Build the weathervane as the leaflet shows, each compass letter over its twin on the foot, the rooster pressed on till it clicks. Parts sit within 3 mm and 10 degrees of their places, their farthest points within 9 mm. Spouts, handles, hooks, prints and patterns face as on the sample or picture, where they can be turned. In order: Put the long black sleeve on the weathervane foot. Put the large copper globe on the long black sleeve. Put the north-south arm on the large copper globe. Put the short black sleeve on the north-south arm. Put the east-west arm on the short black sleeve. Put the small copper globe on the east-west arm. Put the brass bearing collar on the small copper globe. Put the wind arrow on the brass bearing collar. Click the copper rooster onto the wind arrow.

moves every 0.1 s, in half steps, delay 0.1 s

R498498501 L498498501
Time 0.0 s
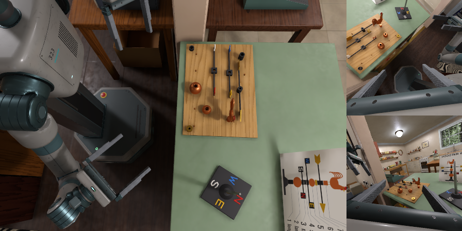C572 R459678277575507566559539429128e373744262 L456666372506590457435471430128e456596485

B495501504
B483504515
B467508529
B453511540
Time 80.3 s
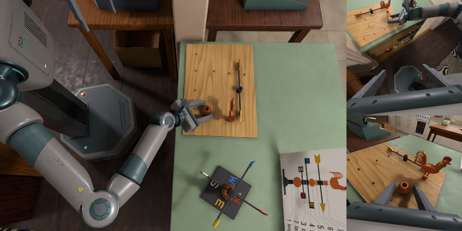C572 R525735330568563537548500412062e433675235 L423666394513590459448471420128e403595505

hold
R498496500500500500460
R498496500500500500460
R498496500500500500460
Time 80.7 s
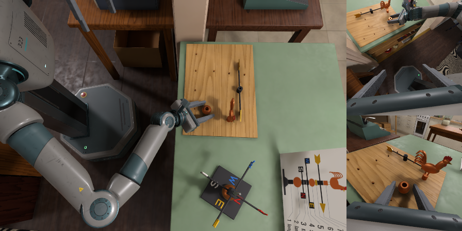C572 R525735330568563537548500412045e433675235 L423666394513590459448471420128e403595505

R498498500500500500490
R498496500500500500490
R498486500500500500490
R498472500
R499448494e505470493
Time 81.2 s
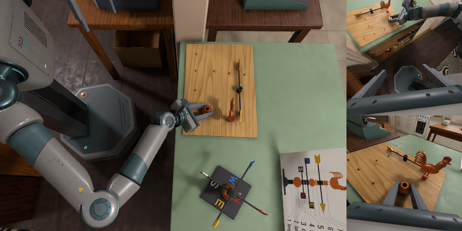C572 R525734330568563537548500412038e433675235 L423666394513590459448471420128e403595505

R502428481500504500500e501458485
R510408457500508500500e493444475
R513400434500512500500e484442469
R521400410500516500500e475444464
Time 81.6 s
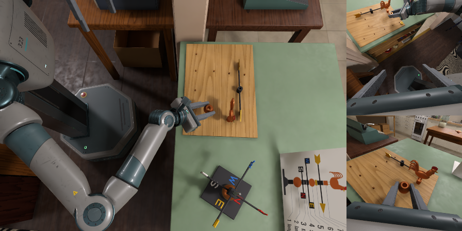C572 R526722326569563535545500411038e433668233 L423666394513590459448471420128e403595505

R523406400500518500500e468448462
R526414393500520500500e466450464
R527418389500522500500
R526422387500522500500
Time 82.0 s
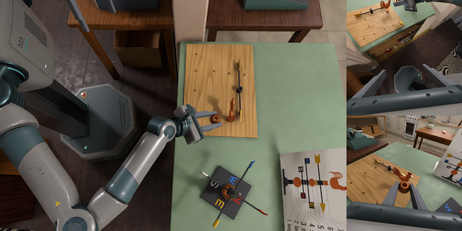C572 R530706309572563528536500407038e427659226 L423666393513590459448471420128e402595505

R526422385498524500500
R526422385500522498500
R526422385500522498500
R526422383500522498500
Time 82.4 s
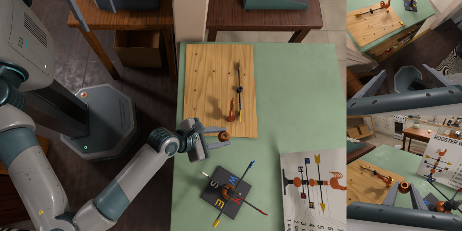C572 R536692286576563517521500402038e420651219 L423666393513590459448471420128e403595505

R526424385498524500500e483468487
R526422385498524500500
R524424387500522500500
R522428394500520500500
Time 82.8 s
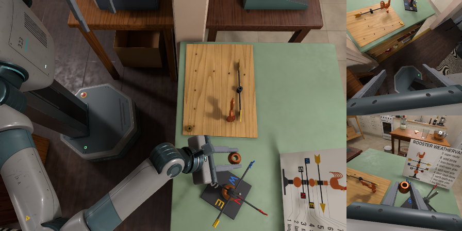C572 R540681268577563507510500400038e417647217 L423666393513590459448471420128e402595505

R520434404500518498500
R515450430498514498500
R509466453498510498500
R504480479500506500500
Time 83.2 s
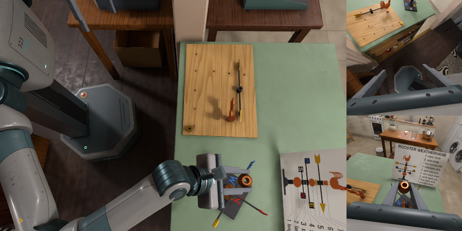C572 R544670252578563499499500400038e416644217 L423666393513590459448471420128e402595505

R500488492
R498494498500502500500
hold
hold
